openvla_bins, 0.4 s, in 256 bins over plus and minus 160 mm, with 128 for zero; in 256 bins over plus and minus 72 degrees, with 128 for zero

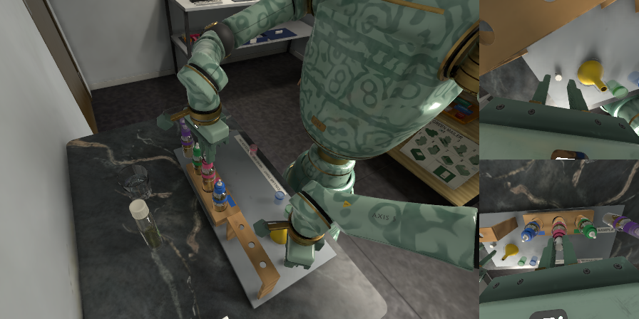R -80 -10 593, -6 67 74, -63 -60 50, 15. L 118 221 556, -6 67 74, 19 -72 67, 34. Base. Camera 607, 6 -67 -74

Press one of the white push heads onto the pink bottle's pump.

129 122 121 128 128 128 17 128 128 128 128 128 128 79 128 128 128
